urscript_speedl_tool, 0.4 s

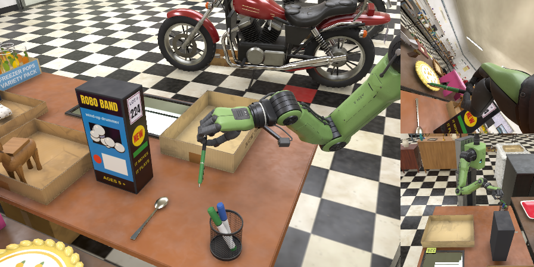R -9 488 727, -74 67 11, -63 -62 -46, 0, tips 19 35 106, 19 54 108, 7 44 67, -10 42 59. Camera 737, -1 54 84, 100 2 0

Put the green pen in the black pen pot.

speedl(in_tool([0.117, 0.042, -0.083, 0.16, -0.13, -0.65]), a=5)
rq_move(255)
set_thumb([0.000, 0.000, 0.000])
set_index([0.000, 0.000, 0.000])
set_middle([0.000, 0.000, 0.000])
set_ring([0.000, 0.000, 0.000])
